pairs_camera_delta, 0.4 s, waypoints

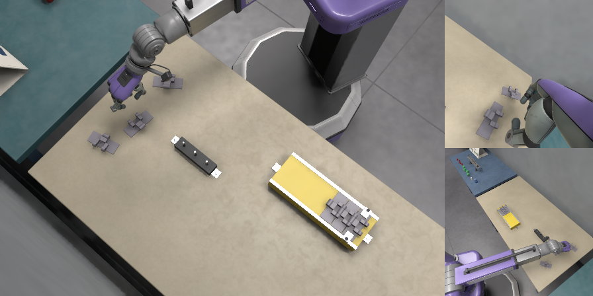R -265 -130 1431, -1 33 94, -76 61 -22, 15, tips 17 24 105, 17 72 105, 6 36 87, -9 31 78, -19 32 70. Base. Camera 1426, 1 -33 -95

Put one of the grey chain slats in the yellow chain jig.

position x=+11 y=+45 z=+52 rotation rx=-0.4 ry=-1.9 rz=-4.4 grip=-13 thumb thumb_x=+1 thumb_y=+11 thumb_z=-4 index index_x=+2 index_y=-12 index_z=-4 middle middle_x=+0 middle_y=-1 middle_z=-4 ring ring_x=+0 ring_y=-1 ring_z=-3 little little_x=+1 little_y=-1 little_z=-2 | base forward=+0 left=+0 turn_left=+0.0
